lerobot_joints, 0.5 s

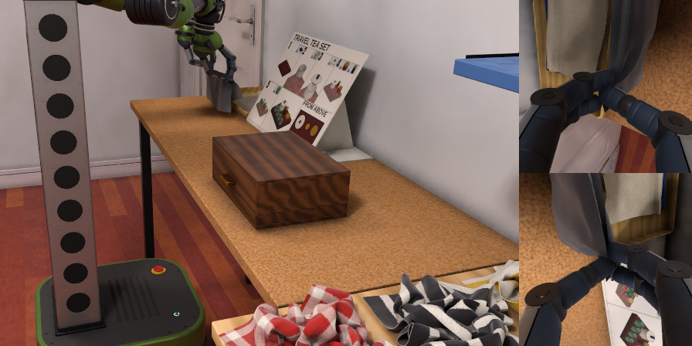R joints -52 -1 96 9 -98 52, 365 90 913, 51 7 -86, 86 -1 51, 0, tips 0 -1 143, 12 9 147, -12 13 144. L joints 14 -23 115 1 -103 -15, 363 262 915, 51 -7 -86, -86 -2 -51, 0, tips 0 3 140, 12 -2 147, -12 -10 142. Torso joints 781. Base. Camera -164 -1586 1263, 34 87 -35, 94 -35 3
{"right_j1.pos": -52.0, "right_j2.pos": -1.2, "right_j3.pos": 96.3, "right_j4.pos": 9.4, "right_j5.pos": -97.9, "right_j6.pos": 51.6, "right_grip.pos": 0, "right_thumb_x.pos": 0.0, "right_thumb_y.pos": -0.7, "right_thumb_z.pos": 143.3, "right_index_x.pos": 11.5, "right_index_y.pos": 9.3, "right_index_z.pos": 147.4, "right_middle_x.pos": -11.5, "right_middle_y.pos": 13.1, "right_middle_z.pos": 144.3, "left_j1.pos": 14.2, "left_j2.pos": -22.5, "left_j3.pos": 115.4, "left_j4.pos": 1.4, "left_j5.pos": -102.5, "left_j6.pos": -15.2, "left_grip.pos": 0, "left_thumb_x.pos": 0.0, "left_thumb_y.pos": 2.8, "left_thumb_z.pos": 140.4, "left_index_x.pos": 11.5, "left_index_y.pos": -1.6, "left_index_z.pos": 147.3, "left_middle_x.pos": -11.5, "left_middle_y.pos": -9.9, "left_middle_z.pos": 142.2, "t1.pos": 781.5, "forward.pos": 0.0, "left.pos": 0.0, "turn_left.pos": 0.0}

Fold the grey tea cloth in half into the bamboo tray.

{"right_j1.pos": -51.6, "right_j2.pos": -1.1, "right_j3.pos": 94.6, "right_j4.pos": 10.0, "right_j5.pos": -96.7, "right_j6.pos": 51.0, "right_grip.pos": 0, "right_thumb_x.pos": 0.0, "right_thumb_y.pos": 21.2, "right_thumb_z.pos": 128.4, "right_index_x.pos": 11.5, "right_index_y.pos": -16.5, "right_index_z.pos": 134.2, "right_middle_x.pos": -11.5, "right_middle_y.pos": -1.5, "right_middle_z.pos": 137.6, "left_j1.pos": 14.0, "left_j2.pos": -21.9, "left_j3.pos": 113.5, "left_j4.pos": 1.2, "left_j5.pos": -102.1, "left_j6.pos": -15.0, "left_grip.pos": 0, "left_thumb_x.pos": 0.0, "left_thumb_y.pos": -12.3, "left_thumb_z.pos": 131.2, "left_index_x.pos": 11.5, "left_index_y.pos": 21.6, "left_index_z.pos": 133.9, "left_middle_x.pos": -11.5, "left_middle_y.pos": -2.9, "left_middle_z.pos": 139.2, "t1.pos": 781.5, "forward.pos": 0.0, "left.pos": 0.0, "turn_left.pos": 0.0}
